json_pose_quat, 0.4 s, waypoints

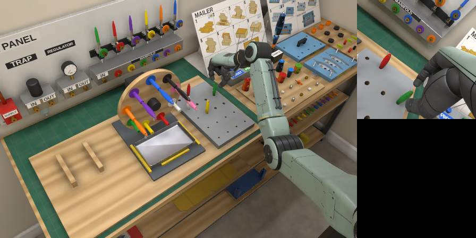R -20 -773 919, 2 -10 -99, 25 -96 10, 16, tips 19 32 149, 20 81 150, 8 52 89, -14 49 79. Base. Camera 517 27 1732, -28 -61 -74, -92 39 3
{"arm": {"position": [-0.020, -0.773, 0.919], "rotation": [0.051, 0.991, 0.126, 0.001], "gripper": 0.016, "thumb": [0.019, 0.032, 0.149], "index": [0.020, 0.081, 0.150], "middle": [0.008, 0.052, 0.089], "ring": [-0.014, 0.049, 0.079]}, "base": [0.000, 0.000, 0.000]}

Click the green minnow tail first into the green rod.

{"arm": {"position": [-0.021, -0.776, 0.911], "rotation": [0.029, 0.992, 0.122, 0.002], "thumb": [0.020, 0.031, 0.149], "index": [0.021, 0.082, 0.150]}}
